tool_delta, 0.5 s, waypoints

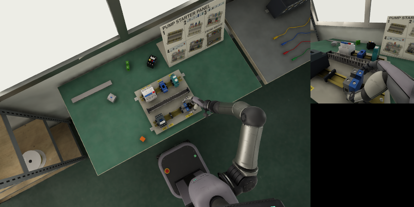R 196 1149 173, -63 70 -33, -46 0 89, 61, tips 13 1 104, 20 74 105, 5 74 105, -8 35 48. Base. Camera 1204, 0 99 16, 100 0 0

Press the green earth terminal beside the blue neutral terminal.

R543539443492498507511t499496500i500508500m500509500r500498507 B500500500
